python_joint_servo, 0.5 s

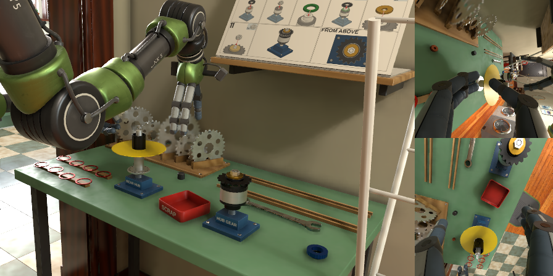R joints -23 21 99 10 -81 167, 583 12 200, 0 0 -100, -79 -61 0, 126, tips 0 -75 146, 12 74 147, -12 74 147. L joints 38 1 84 99 -102 69, 513 267 141, 57 -68 -47, 1 -57 82, 16, tips 0 17 145, 12 -16 146, -12 -15 146. Torso joints 733. Base. Camera 50 -757 435, 58 76 -28, 80 -60 5
right.servo_j([-0.401, 0.360, 1.727, 0.168, -1.407, 2.913])
right.gripper.move(0.126)
right.move_thumb(0.000, -0.075, 0.146)
right.move_index(0.012, 0.074, 0.147)
right.move_middle(-0.012, 0.074, 0.147)
left.servo_j([0.661, 0.024, 1.472, 1.728, -1.781, 1.202])
left.gripper.move(0.016)
left.move_thumb(0.000, 0.017, 0.145)
left.move_index(0.012, -0.016, 0.146)
left.move_middle(-0.012, -0.015, 0.146)
torso.move(0.733)
base.move(0.000, 0.000, 0.000)

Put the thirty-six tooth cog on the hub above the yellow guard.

left.servo_j([0.485, 0.226, 1.604, 1.206, -1.720, 1.200])
left.move_thumb(0.000, 0.018, 0.145)
left.move_middle(-0.012, -0.016, 0.146)
